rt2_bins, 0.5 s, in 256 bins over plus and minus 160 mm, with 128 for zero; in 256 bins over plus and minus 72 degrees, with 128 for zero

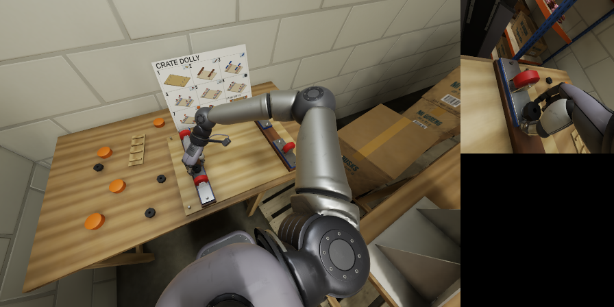R 413 -17 69, 0 0 -100, -49 87 0, 25, tips 13 13 104, 13 65 105, 6 36 62, -8 34 55. Base. Head -23 57. Camera 115 -28 593, 50 -21 -84, -39 -92 0

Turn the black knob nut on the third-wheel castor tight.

0 151 120 128 128 128 128 176 128 128 128 128 128 128 128 128 128 128 128 128 128 128 128 128 128
